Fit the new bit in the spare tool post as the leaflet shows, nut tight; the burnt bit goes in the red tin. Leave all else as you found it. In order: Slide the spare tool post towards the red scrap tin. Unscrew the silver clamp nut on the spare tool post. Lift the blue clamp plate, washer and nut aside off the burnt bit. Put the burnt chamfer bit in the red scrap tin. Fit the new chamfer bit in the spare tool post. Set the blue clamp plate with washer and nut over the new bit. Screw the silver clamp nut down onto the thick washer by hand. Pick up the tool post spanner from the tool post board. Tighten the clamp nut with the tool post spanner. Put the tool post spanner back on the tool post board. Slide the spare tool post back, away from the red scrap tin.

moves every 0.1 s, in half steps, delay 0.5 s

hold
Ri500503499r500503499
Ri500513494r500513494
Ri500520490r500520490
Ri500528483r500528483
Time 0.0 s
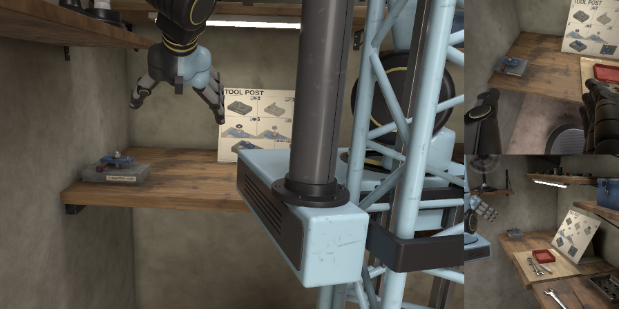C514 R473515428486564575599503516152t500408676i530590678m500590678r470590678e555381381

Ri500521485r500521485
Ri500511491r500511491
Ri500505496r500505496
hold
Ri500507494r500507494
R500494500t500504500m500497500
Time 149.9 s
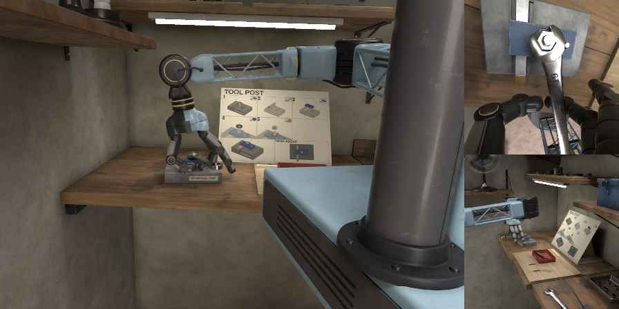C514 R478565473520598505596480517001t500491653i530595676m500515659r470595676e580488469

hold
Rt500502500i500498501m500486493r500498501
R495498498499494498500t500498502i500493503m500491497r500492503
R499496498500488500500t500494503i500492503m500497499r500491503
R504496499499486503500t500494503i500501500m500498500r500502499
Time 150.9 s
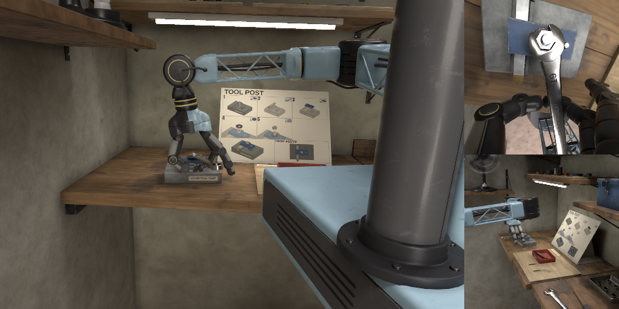C514 R480566473517598505596483522000t500489655i530588678m500511659r470587679e583489469

R513498501500488504500t500495502i500516489m500508502r500519487
R513498500500490504500t500495502i500515489m500509502e521512499
R513496501499490503500i500512491m500507502r500511491
R511498502497490503500m500505501
R506498500499492503500i500504497
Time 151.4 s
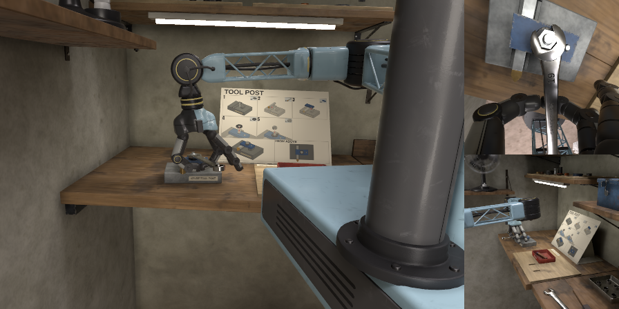C514 R482565474513599505593486534000t500488656i530604671m500507658r470604672e588489469

Rt500499500m500501499
hold
Rm500499499
Rm500498499
R500498500500502500500
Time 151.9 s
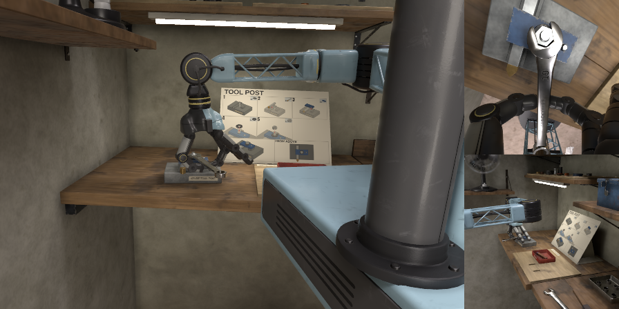C514 R485565474509599505590490543012t500483658i530624657m500518661r470624658e594491468

R498498501498504501500t500501499m500498498
R496498501499506503500t500503498i500497503m500495497r500497503
R494498502499508503500i500493506r500493506
R494498502499506503500i500492507r500492506
Ri500492506m500497499r500492506
Ri500492506m500497499r500492506
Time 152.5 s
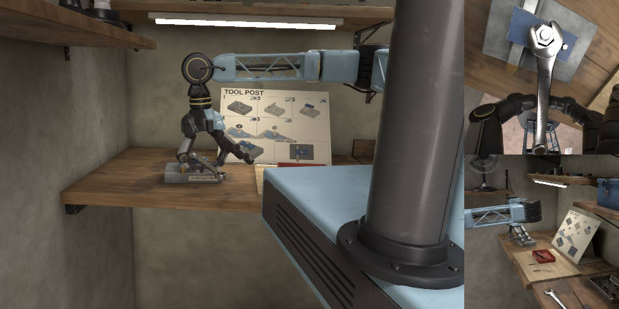C514 R485565474509599505590490543013t500482658i530625657m500518661r470625657e594491468

Rt500502500r500492505
Ri500493505m500497499r500492505
Rr500492505
Rt500502499m500497499r500492505
Rt500502499m500497499
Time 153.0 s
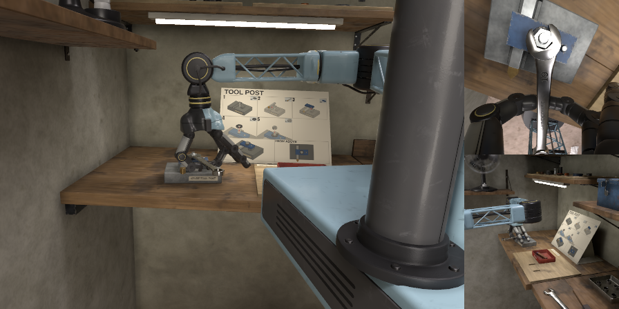C514 R484565474507600503592492539008t500483657i530617664m500515659r470616664e594492468

hold
hold
Rt500502500
Rt500501500i500502499m500499500r500502498
Ri500504497r500506496
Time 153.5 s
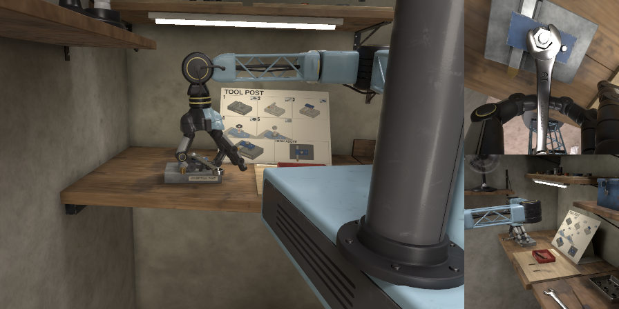C514 R484565474507600503592492539006t500485657i530608670m500514659r470604672e594492468

R502498499i500506495r500509495
Ri500508494m500500501r500510494
Ri500511492r500509494
Ri500510492r500507495
Rt500500501m500500499r500506496
R500504500505500502500i500505496m500500499r500505497
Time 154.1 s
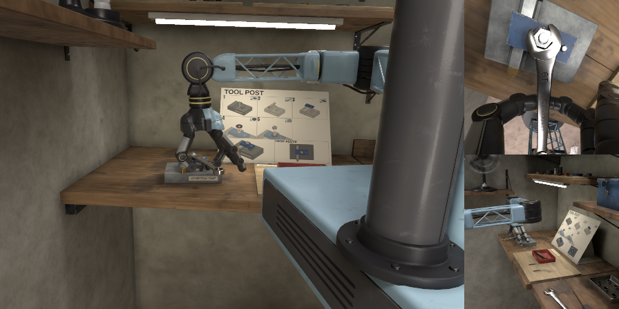C514 R484565474507600503592492539004t500486657i530609669m500513659r470604671e594492468

R498510501510498505500t500498500i500507494m500501499r500506495e512508498
R501514502514498508500t500497500i500509492m500502500r500506495
R501514502514498508500t500497500i500505496r500505495
R499510503515498507500i500505496
R498514501514498508500i500503497
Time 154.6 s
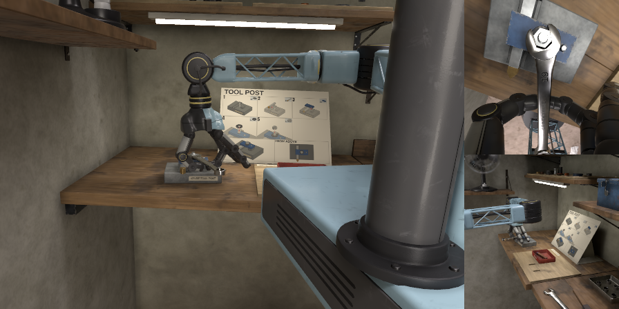C514 R484565474507600504592492539005t500485658i530616664m500514660r470617663e595492468

R499514503514498508500
R501512502513498506500r500503497
R498510501513500506500i500503497r500503497
R498510501511500507500r500503497
R501510502511500507500m500499499r500503497
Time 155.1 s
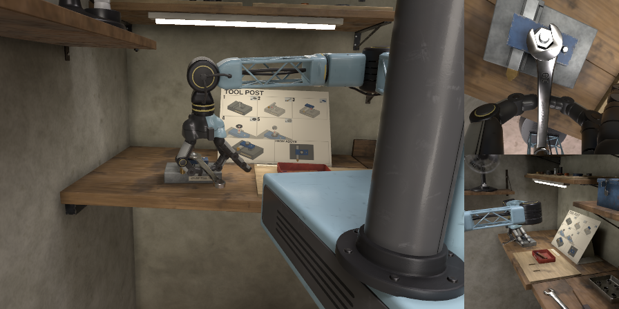C514 R484568475501599516591493540010t500483658i530624658m500516661r470621661e598493468

R501510502510500505500r500503497
R500506500508500504500
R500502500m500499499r500505496
Rr500506495
Rr500505496
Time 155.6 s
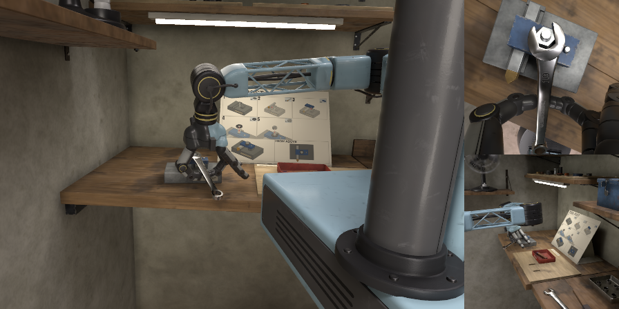C514 R483572476495596526591494540011t500482658i530622660m500516661r470617663e601493467

Rr500505496
R500500500r500505496
R501502502r500505496
Re504508500
hold
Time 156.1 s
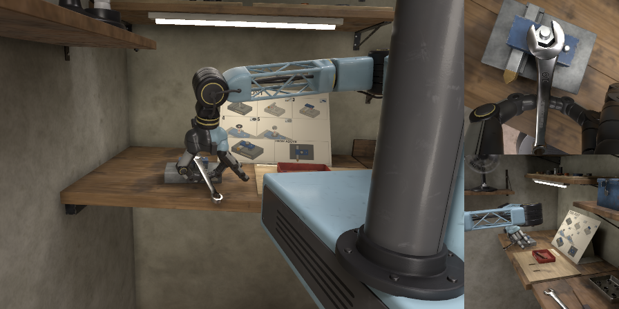C514 R483573476493595530592494540010t500482658i530622660m500516660r470618662e602494467

Rr500502498
Rm500500501
hold
hold
hold
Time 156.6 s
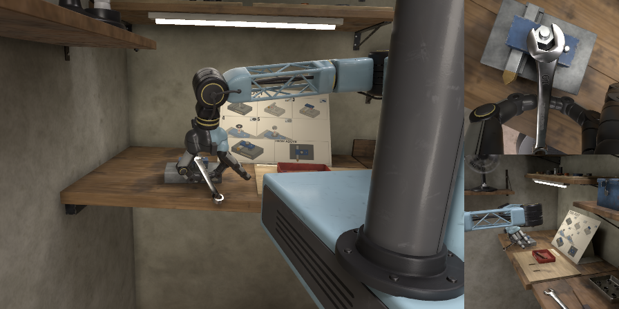C514 R483573477493595530592494540010t500482658i530622660m500516660r470623658e602494467

hold
hold
hold
Rt500496500m500504500
Rt500493500m500507500
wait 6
